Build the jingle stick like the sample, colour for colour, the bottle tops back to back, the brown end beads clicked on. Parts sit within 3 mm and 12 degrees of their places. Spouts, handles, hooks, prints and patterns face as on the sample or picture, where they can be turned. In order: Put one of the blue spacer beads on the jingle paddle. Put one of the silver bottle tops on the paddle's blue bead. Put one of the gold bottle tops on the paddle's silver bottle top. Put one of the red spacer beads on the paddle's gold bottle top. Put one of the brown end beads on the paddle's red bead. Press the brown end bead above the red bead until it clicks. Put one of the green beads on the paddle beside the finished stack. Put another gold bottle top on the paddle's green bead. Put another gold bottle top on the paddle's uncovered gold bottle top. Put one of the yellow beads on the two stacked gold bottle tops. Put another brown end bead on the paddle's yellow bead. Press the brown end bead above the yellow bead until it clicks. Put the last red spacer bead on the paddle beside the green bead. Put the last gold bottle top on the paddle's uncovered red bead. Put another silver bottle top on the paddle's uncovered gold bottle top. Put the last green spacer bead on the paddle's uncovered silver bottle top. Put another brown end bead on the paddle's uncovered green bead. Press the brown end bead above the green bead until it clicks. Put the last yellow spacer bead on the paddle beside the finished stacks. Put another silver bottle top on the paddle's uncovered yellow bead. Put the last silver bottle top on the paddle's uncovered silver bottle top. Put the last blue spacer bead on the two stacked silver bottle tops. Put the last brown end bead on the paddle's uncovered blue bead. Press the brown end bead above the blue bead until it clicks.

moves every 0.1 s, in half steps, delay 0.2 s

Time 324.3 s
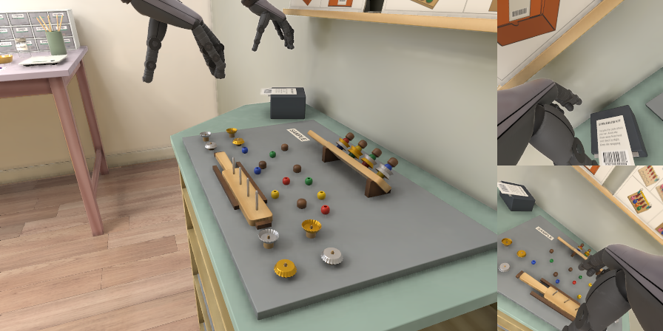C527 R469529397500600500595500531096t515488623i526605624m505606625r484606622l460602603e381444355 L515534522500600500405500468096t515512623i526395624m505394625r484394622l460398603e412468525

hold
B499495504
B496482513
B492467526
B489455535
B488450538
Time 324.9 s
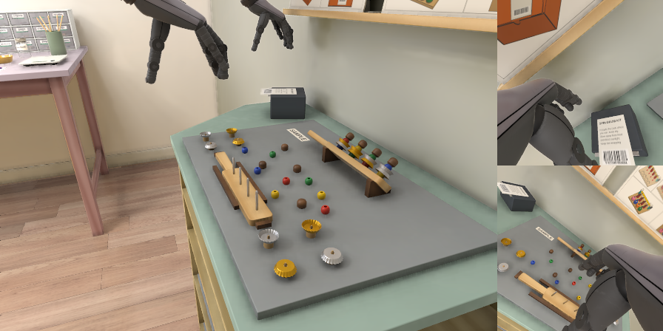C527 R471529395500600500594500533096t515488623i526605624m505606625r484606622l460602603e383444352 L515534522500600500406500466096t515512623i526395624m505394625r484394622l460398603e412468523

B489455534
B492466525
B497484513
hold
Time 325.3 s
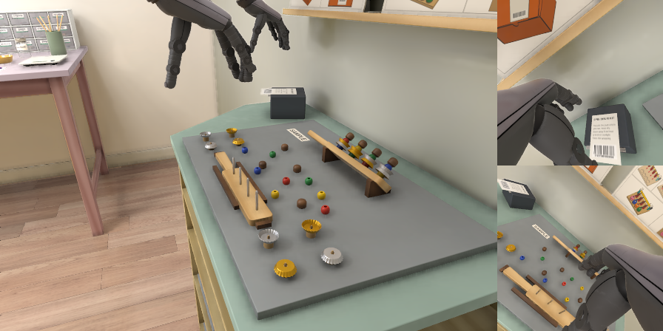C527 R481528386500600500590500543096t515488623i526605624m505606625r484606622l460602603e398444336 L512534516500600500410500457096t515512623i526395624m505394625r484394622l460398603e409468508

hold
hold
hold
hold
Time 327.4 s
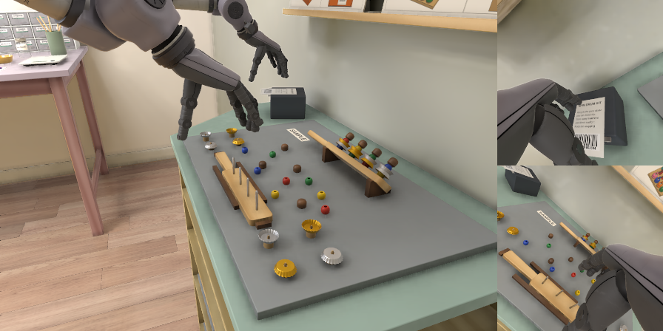C527 R482550386500600500590500544096t515488623i526605624m505606625r484606622l460602603e402465332 L512555516500600500410500456096t515512623i526395624m505394625r484394622l460398603e409489505

hold
Rm500499500
Rm500485500r501492501l500499501
Rm500453485r503462496l504480506
Rm500444465r505437470l511449498
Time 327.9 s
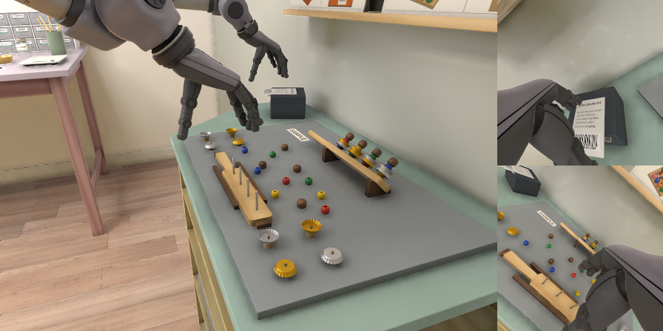C527 R482550386500600500590500544096t515488623i526605624m505606625r484606622l460602603e401465332 L512555516500600500410500456096t515512623i526395624m505394625r484394622l460398603e409489505

Ri500499500m500457453r504446450l512438471
Rm500481463r502472454l508458452
Rr500494475l503484461
Ri500501500r500499492
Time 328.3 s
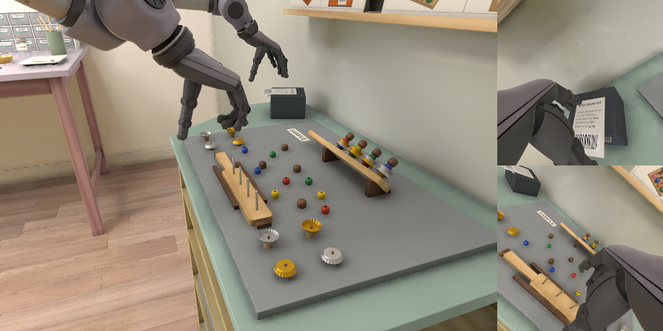C527 R482550386500600500590500544074t515488623i526605625m505549593r489545595l471552601e401465332 L512555516500600500410500456096t515512623i526395624m505394625r484394622l460398603e409489505

Rr500500494l500500495
R501502504t500503501i499492501l500501497
R504504510500496500500t500507501i499488501
R506510522500494500500t500510501i499488500
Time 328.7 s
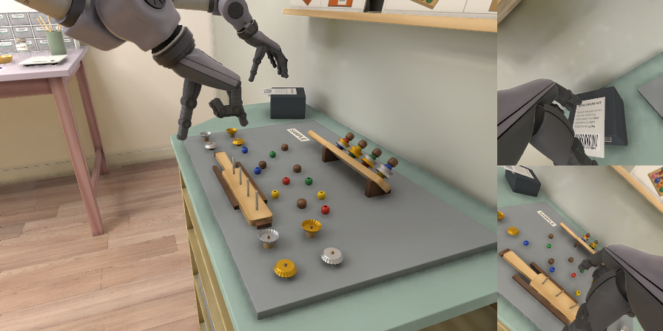C527 R482550386500600500590500544072t515488623i526605624m505543575r489539569l473536562e401465332 L512555516500600500410500456096t515512623i526395624m505394625r484394622l460398603e409489505

R509514532500492500500t500511500i499491498
R510522545500488500500t500510499i499491494
R512528553500486500500t500510494i499490490
R513532558500484500500t500511489i499490486
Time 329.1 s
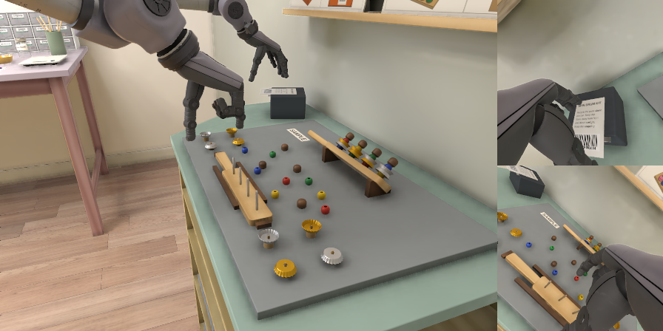C527 R483552390500600500588500547054t515498624i525591625m505543575r489540566l473537560e399472337 L512555516500600500410500456096t515512623i526395624m505394625r484394622l460398603e409489505

R513532558500484500500t500511486i499491490
R516532558500484500500t500511489i499491494
R516532558500486500500t500510494i499490499
R514532559500484500500t500510498i499495500
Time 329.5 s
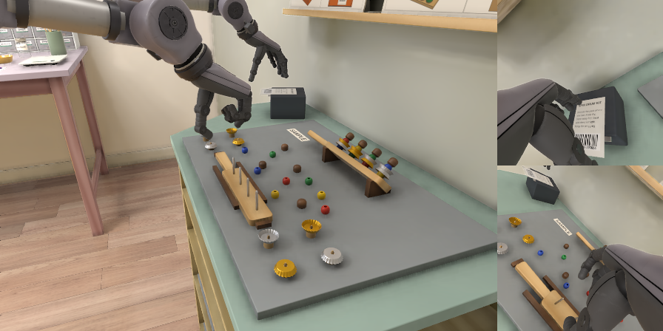C527 R486558401500600500582500557033t515512614i524577611m505543575r489540566l473537560e396488352 L512555516500600500410500456096t515512623i526395624m505394625r484394622l460398603e409489505

R513532560500484500500t500506499i499495500
R514532559500484500500t500503500
R514532559500484500500
R513532558500484500500t500501500
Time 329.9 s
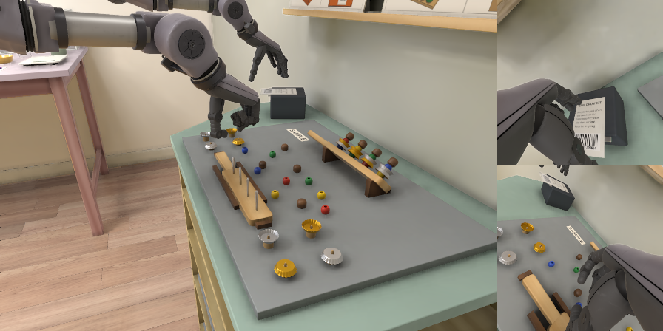C527 R489564413500600500576500565018t515523608i523569610m505543575r489540566l473537560e398499368 L512555516500600500410500456096t515512623i526395624m505394625r484394622l460398603e409489505

R513532558500486500500t500499500
R513532552500486500500t500501499i500497499m500500498r500500499l500500499
R514530549500486500500t499500500i500499500m500500499r500501500
R511524540500488500500t500501500
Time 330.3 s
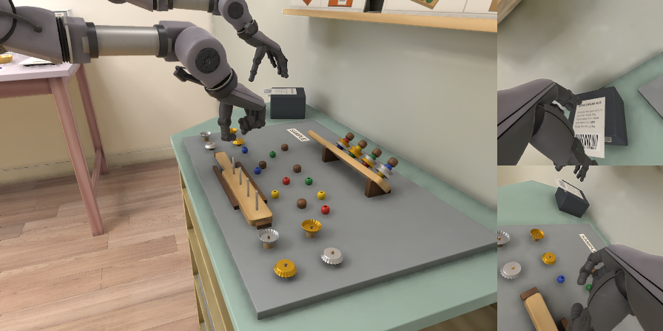C527 R492571425500600500568500573015t516525608i523567610m505543575r489540566l473537560e402505382 L512555516500600500410500456096t515512623i526395624m505394625r484394622l460398603e409489505

R508522533500492500500t500501500i500502500m500500501
R505518524499494498500i500501500
R503514519500496500500i500501500r500499500
R502510511
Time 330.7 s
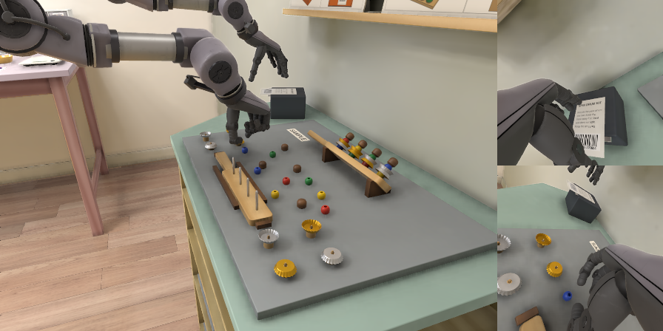C527 R494577434500600500562500579014t515525608i523566609m505543574r489541566l473537559e406507392 L512555516500600500410500456096t515512623i526395624m505394625r484394622l460398603e409489505

hold
hold
hold
R502502499
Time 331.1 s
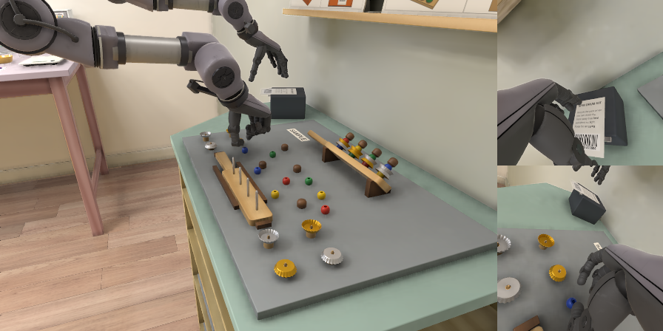C527 R495579437499600500560500580014t515526608i523567609m505543574r489540566l473537559e408508395 L512555516500600500410500456096t515512623i526395624m505394625r484394622l460398603e409489505

R502506499
R500510497
R499512498
R499512498
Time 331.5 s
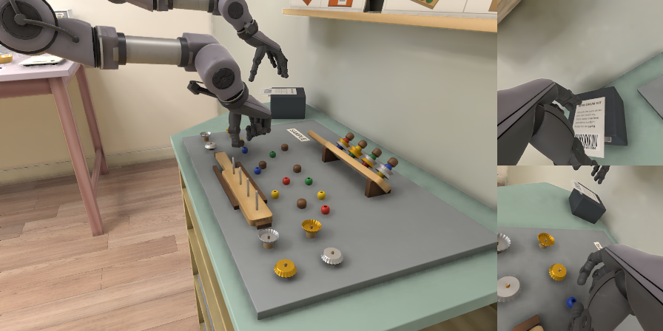C527 R495580437500600500560500580014t515526608i523567609m505543574r489540566l473537559e408508395 L512555516500600500410500456096t515512623i526395624m505394625r484394622l460398603e409489505

R500512500
R502512499
R500512497499498498500
R499510498
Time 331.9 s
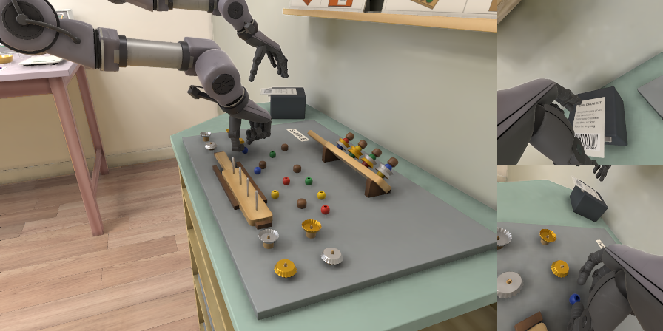C527 R495582436500600500560500580014t515526608i523567609m505543574r489540566l473537559e409508395 L512555516500600500410500456096t515512623i526395624m505394625r484394622l460398603e409489505

R500510500500500500500
R500510500
L500500500
R500504500
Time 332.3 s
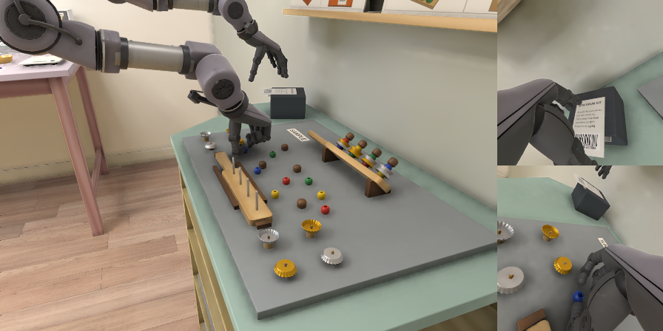C527 R495584436500600500560500580014t515526608i523567609m505543574r489540566l473537559e409508396 L512555516500600500410500456096t515512623i526395624m505394625r484394622l460398603e409489505

R500504500
R500504500
R500500500
hold
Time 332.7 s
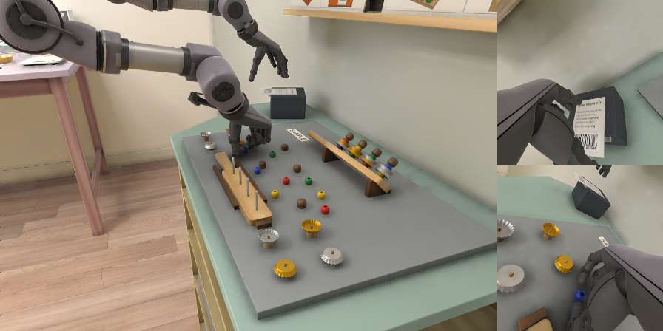C527 R495585436500600500560500580014t515526608i523566609m505543574r489540566l473537559e409508396 L512555516500600500410500456096t515512623i526395624m505394625r484394622l460398603e409489505

hold
hold
Ri500501501
hold
hold
R499498498
R497494500
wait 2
R499500498
Ri500499500
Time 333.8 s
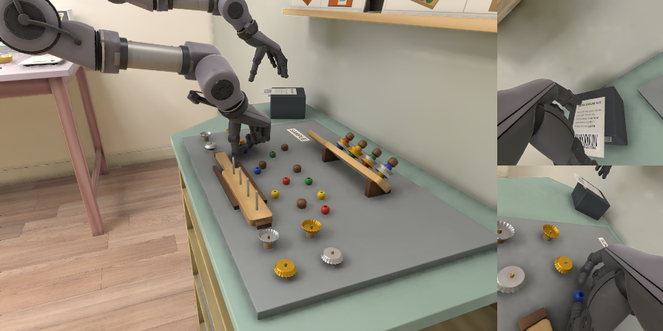C527 R494584436500600500560500580014t515526608i523567610m505543574r489540566l473537559e409508396 L512556516500600500410500456096t515512623i526395624m505394625r484394622l460398603e409489505

Rt500501500
R500502500t500504500i499495499
R500504500t500505500i499494499
R500504500
Ri499495500
Ri499496500
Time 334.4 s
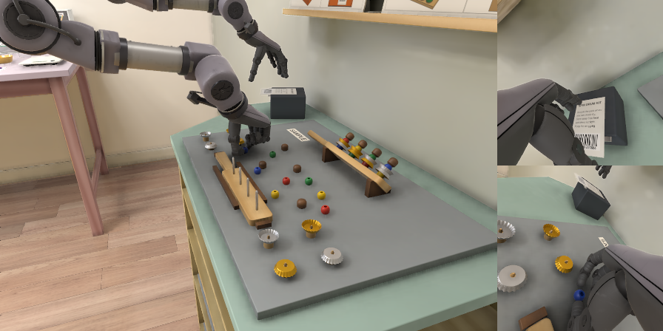C527 R494585436500600500560500580009t515529608i522563609m505543574r489540566l473537559e409508396 L512555516500600500410500456096t515512623i526395624m505394625r484394622l460398603e409489505

Rt500502500i500496500
Rt500503500i500495500
Rt500499500i500499500
Rt501502499i500498498m500500498r500501499
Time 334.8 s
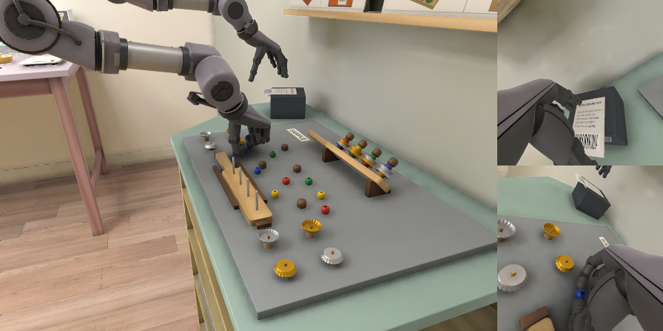C527 R494585436500600500560500580005t515531608i522558609m505543574r489540566l473537559e409508396 L512555516500600500410500456096t515512623i526395624m505394625r484394622l460398603e409489505

Rt501504498i500497497m500500497r500500497l500500497
R500498500t501506498i500496498m500500497
R500496500m500500497r500500497
R500488500m500500497r500500497l500500498
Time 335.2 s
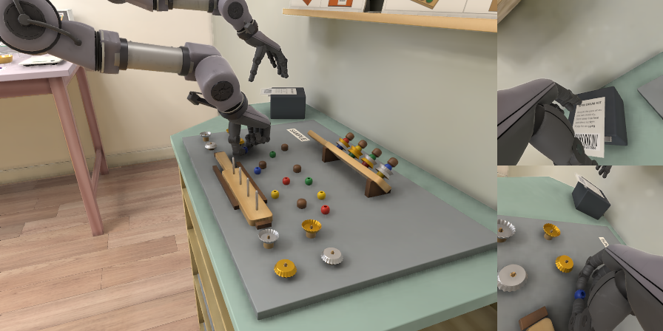C527 R494585436500600500560500580004t515531608i522557609m505543573r489540565l473537558e409508396 L512556516500600500410500456096t515512623i526395624m505394625r484394622l460398603e409489505

R499482498t501504499m500500497r500500497l500500498
R497478484500502500500m500500497r500500497l500500498
R494476463500506500500
R490472437500510500500m500500497r500501498l500501498
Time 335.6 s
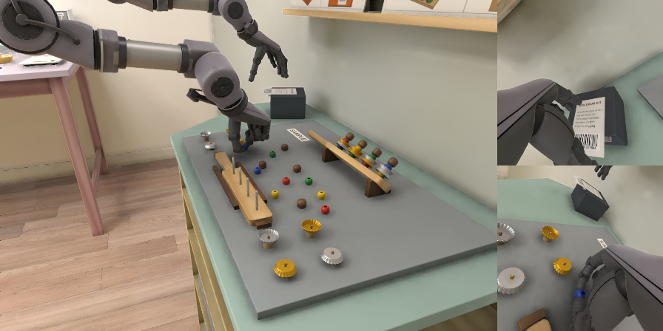C527 R494583436500600500560500580003t515532608i522557609m505543569r489540561l473538555e408508395 L512555516500600500410500456096t515512623i526395624m505394625r484394622l460398603e409489505

R487470418500512500500
R485468410500512500500
R485468410500514500500m500501499r500501499l500501499
R486470414500512500500
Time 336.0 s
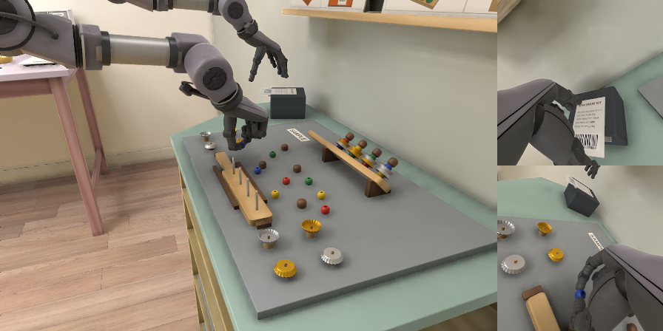C527 R492577424500600500565500576003t515532608i522557609m505544566r488541559l473538553e404505383 L512555516500600500410500456096t515512623i526395624m505394625r484394622l460398603e409489505

R487478427500510500500
R491490447502508499500
R494502463500506500500
R499504480500504500500
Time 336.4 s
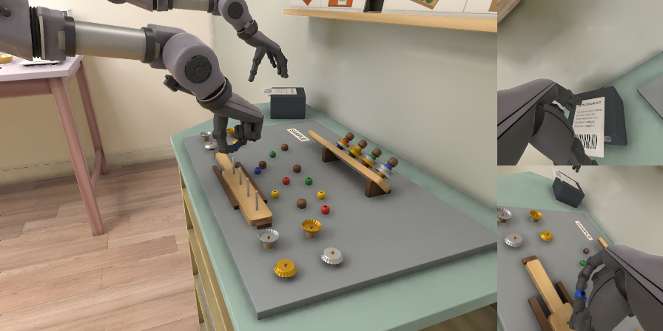C527 R489571407500600500571500571003t515532608i522557609m505544565r488542558l472539552e401497364 L512556516500600500410500456096t515512623i526395624m505394625r484394622l460398603e409489505

R499502493
hold
hold
R498502501
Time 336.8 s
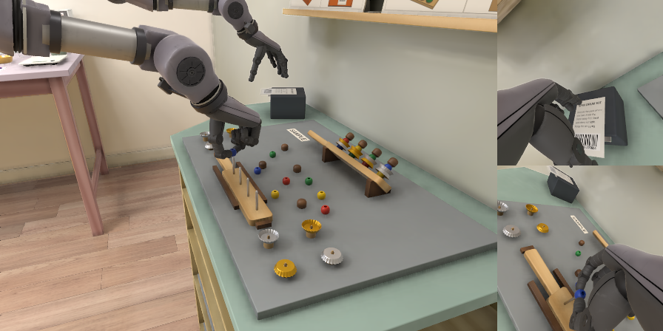C527 R489571402500600500573500568003t515532608i522557609m505544565r488542558l472539552e400494359 L512555516500600500410500456096t515512623i526395624m505394625r484394622l460398603e409489505

hold
hold
R500504500
R503506500
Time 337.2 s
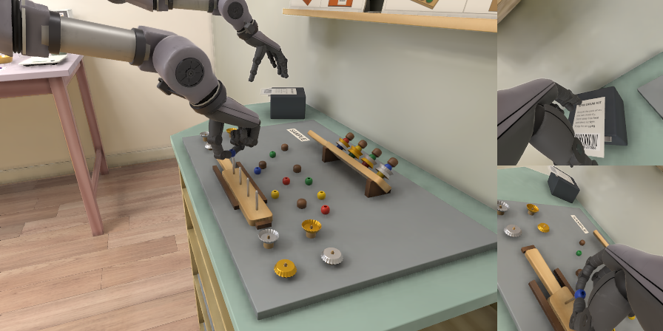C527 R488571402500600500573500568003t515532608i522557609m505544565r488542558l472539552e400494360 L512556516500600500410500456096t515512623i526395624m505394625r484394622l460398603e409489505

R506508500
R503508500
R500510500
R497518500
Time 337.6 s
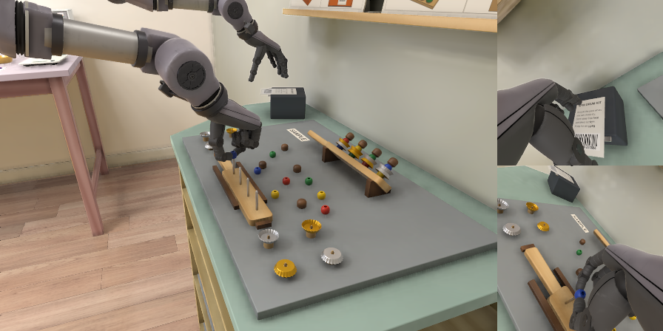C527 R489573402500600500573500568003t515532608i522557609m505544565r488542558l472539552e401495360 L512555516500600500410500456096t515512623i526395624m505394625r484394622l460398603e409489505

R500526500
R500532500
R500532500
R498524501
